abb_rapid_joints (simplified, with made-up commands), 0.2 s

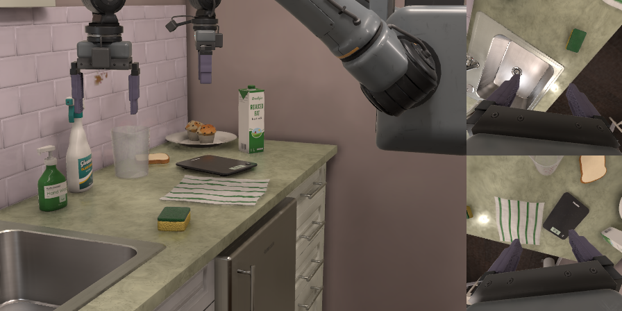R joints 133 -16 137 71 77 48 23, 588 -257 1083, 1 2 -100, 42 -91 -1, 94. L joints 137 24 -140 77 -73 47 -119, 574 282 1083, 2 -1 -100, -94 -33 -2, 94. Torso joints 631. Base. Camera -81 1416 1278, 32 -92 -22, -94 -33 0
T_ROB_R: MoveAbsJ [133.3,-16.4,136.7,70.5,77.0,47.8,23.3], v10, fine, tool0;
T_ROB_R: g_MoveTo 94.0;
T_ROB_L: MoveAbsJ [137.3,23.6,-140.1,77.2,-73.2,46.5,-119.0], v10, fine, tool0;
T_ROB_L: g_MoveTo 94.0;
Set_torso [631.0];
Set_base [0.0,0.0,0.0];

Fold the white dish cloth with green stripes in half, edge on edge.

T_ROB_R: MoveAbsJ [133.3,-16.2,136.7,70.3,77.0,47.9,23.3], v300, fine, tool0;
T_ROB_L: MoveAbsJ [137.2,23.5,-140.0,77.1,-73.1,46.6,-118.9], v300, fine, tool0;
Set_base [-16.2,35.8,0.9];
